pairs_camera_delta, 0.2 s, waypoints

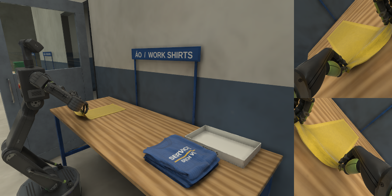R -578 131 1620, 4 96 28, 54 -25 80, 0, tips 16 39 125, 22 52 126, 2 50 125, -13 47 121, -27 49 110. L -727 94 1781, 4 96 27, -88 17 -45, 0, tips 16 -38 124, 22 -51 126, 2 -51 125, -13 -47 122, -27 -49 109. Base. Camera 619, -3 -96 -26

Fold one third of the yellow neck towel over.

R: position x=+16 y=-22 z=+9 rotation rx=-1.3 ry=-0.1 rz=+1.8 thumb thumb_x=+4 thumb_y=+38 thumb_z=-21 index index_x=-4 index_y=-25 index_z=-12 middle middle_x=+3 middle_y=-11 middle_z=-6 little little_x=+0 little_y=+1 little_z=+0 | L: position x=+14 y=-22 z=+9 rotation rx=-1.4 ry=-0.9 rz=+1.6 thumb thumb_x=+4 thumb_y=-38 thumb_z=-21 index index_x=-4 index_y=+22 index_z=-11 middle middle_x=+3 middle_y=+10 middle_z=-5 ring ring_x=+0 ring_y=+0 ring_z=+0 little little_x=+0 little_y=+0 little_z=+0 | base forward=+0 left=+0 turn_left=+0.0
